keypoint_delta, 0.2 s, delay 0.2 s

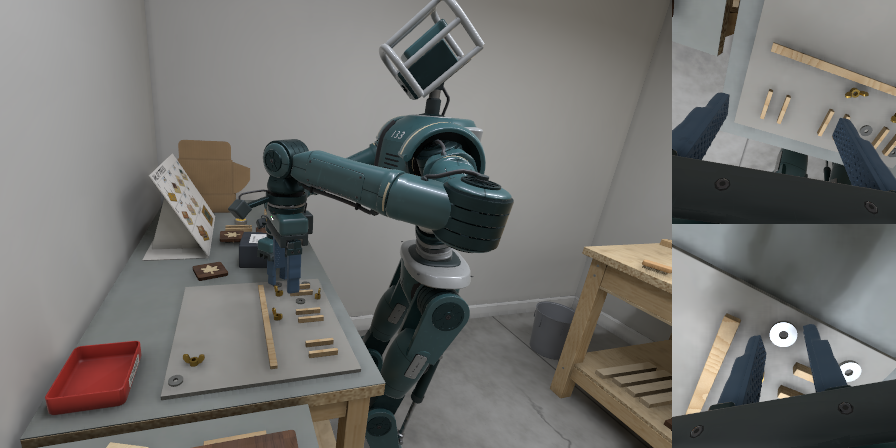R -126 464 886, 0 100 0, 55 0 83, 35. L -70 302 595, 2 100 0, -37 1 93, 92. Base. Camera 498, 2 32 95, 100 -7 0

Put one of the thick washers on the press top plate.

R500512500499500499499501499 L500500500500499500500499500 B500500500
